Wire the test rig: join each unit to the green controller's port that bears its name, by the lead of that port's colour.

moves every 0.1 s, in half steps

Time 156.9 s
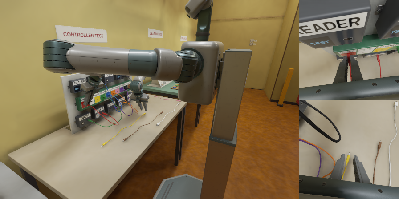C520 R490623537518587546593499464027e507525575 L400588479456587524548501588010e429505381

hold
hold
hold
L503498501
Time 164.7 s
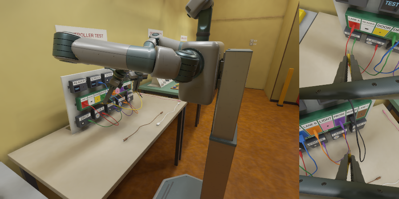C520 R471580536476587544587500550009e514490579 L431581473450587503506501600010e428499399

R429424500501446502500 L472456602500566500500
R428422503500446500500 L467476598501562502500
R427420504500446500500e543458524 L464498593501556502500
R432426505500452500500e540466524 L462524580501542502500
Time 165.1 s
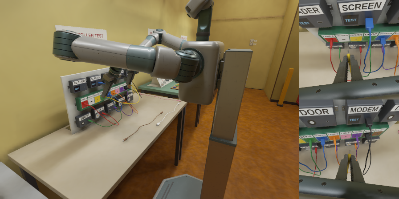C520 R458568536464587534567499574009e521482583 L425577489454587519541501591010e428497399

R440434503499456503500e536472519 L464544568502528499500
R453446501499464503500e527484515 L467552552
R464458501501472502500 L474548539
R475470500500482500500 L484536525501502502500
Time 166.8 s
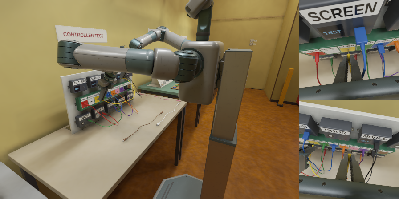C520 R448557537456587524548500588009e527478586 L416588501456587524548500588010e427505405

L484498509
L482498512
L477498512
L475498513
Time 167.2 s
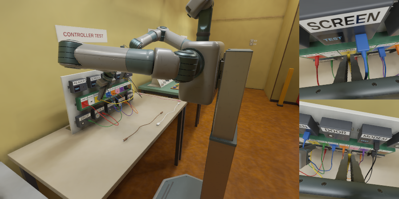C520 R448557537456587524548500588009e527478586 L413588502457587524548500588010e427505406

L474498514
L475498513
L475498513
R499502503
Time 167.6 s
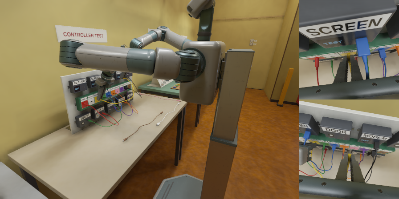C520 R449557536456587524548500588009e527478586 L413588502459588523548500588010e427505407

L486498508
L496498502
L504498498
L507498496
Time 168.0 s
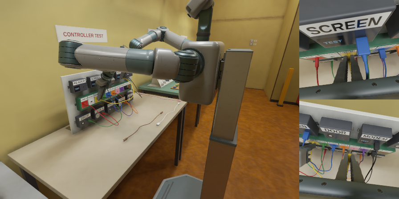C520 R448558537457587524548500588009e527478586 L413588502457587524548500588010e427505406

L508498498
hold
hold
hold
hold
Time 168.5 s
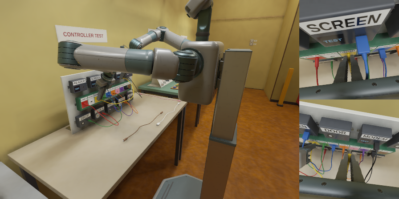C520 R448557537457587524548500588009e527478586 L413588502456586524548500588010e427506406

L504496498
hold
hold
hold
L504498498500500500514
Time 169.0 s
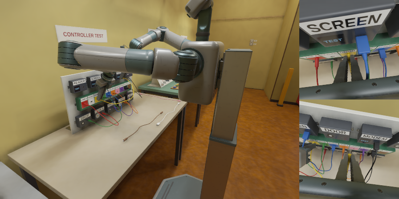C520 R448557537456587524548500588009e527478586 L413588502456587524548500588010e427506406

hold
hold
hold
L503498501
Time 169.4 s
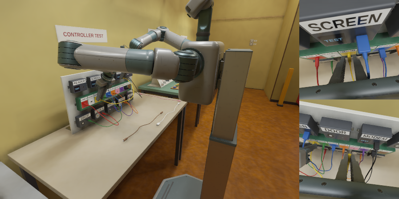C520 R448557537456587524548500588009e527478586 L413588502456587524548499588024e427506405

R499498498 L507492496
R498498496 L514484488
R494498494 L522466474
R488496491 L531450460500498500500
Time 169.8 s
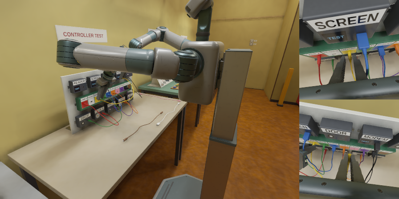C520 R447557537457587524548500588009e527478586 L415585500456587525548499588024e427504404

R483496489 L540444444500490500500
R476496486 L550452429500478500506
R472496486 L559478416498462501500
R469498485499502503500 L566508407497448499500
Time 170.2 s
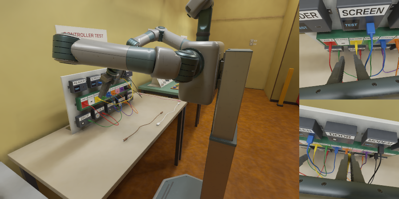C520 R443557534457587524548500588009e524478583 L423578488453586518535499594030e428500398

R467502490 L570532407497440499500e495516521
R470508496 L567546411499438498500e496526530
R475510500 L558542427499448498500e496528525
R485512501 L543534445497462499500
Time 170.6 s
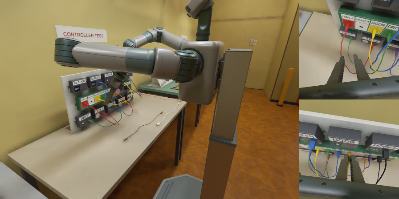C520 R438559533456587524549500587009e520479581 L433585473450587502503499600030e427503401

R492508502 L527518467498478501500
hold
L507502496500496500500
hold
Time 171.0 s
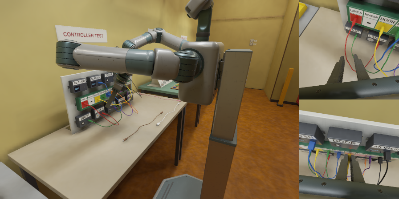C520 R437559534456586524549500587009e520481581 L436587470450587498496500600030e427505402

hold
hold
hold
R501496502
R497496504
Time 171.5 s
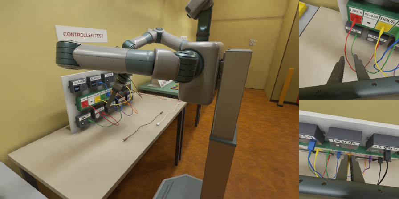C520 R437559534456586524549500587009e520481581 L435587471450587498496500600030e427505402

R494496506500498500500
R492498507
R490498508
R489498508
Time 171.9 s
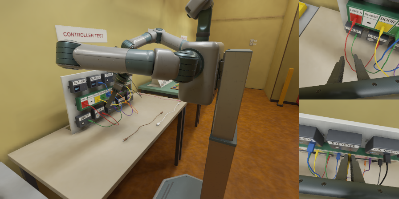C520 R435559535456587524548500588009e520481581 L435587471450587498496500600030e427505402

R485498510
R482498512
R478496514
R475498516
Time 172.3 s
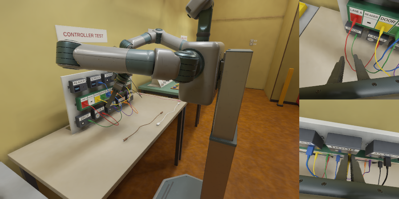C520 R432559536457587523548500588009e519482581 L436587470450587498496500600030e427505402

R473498517
R471498518
R475498516 L498500501
R480498513
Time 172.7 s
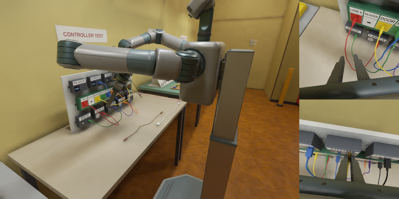C520 R431559537458588522547500588009e518483580 L436587470450587498496500600030e427506402

R489498508
R497496504
R504496500
R508496498
